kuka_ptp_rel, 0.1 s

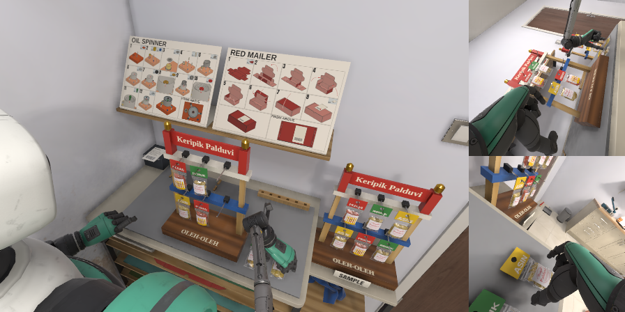R joints 26 21 -32 75 -5 -102 110, 481 -300 38, 1 0 -100, 0 -100 0, 56, tips 15 -2 125, 15 94 126, 6 43 74, -10 40 66, -22 39 59. L joints -47 20 8 125 -50 24 35, 342 209 163, 84 -8 -54, -35 67 -66, 39, tips 15 -9 115, 15 -84 116, 6 -43 74, -10 -40 66, -21 -39 59. Torso joints 420. Base. Camera -19 -302 841, 76 29 -59, 37 -93 3

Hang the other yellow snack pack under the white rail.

R: PTP_REL {A1 0.04, A2 -0.05, A3 -0.10, A4 0.00, A5 -0.12, A6 -0.19, A7 -0.01}
R: GRIP(45.7)
R: SET_thumb({thumb_x 0.1, thumb_y 2.2, thumb_z -2.5})
R: SET_index({index_x 0.0, index_y -2.9, index_z -3.7})
L: GRIP(39.9)
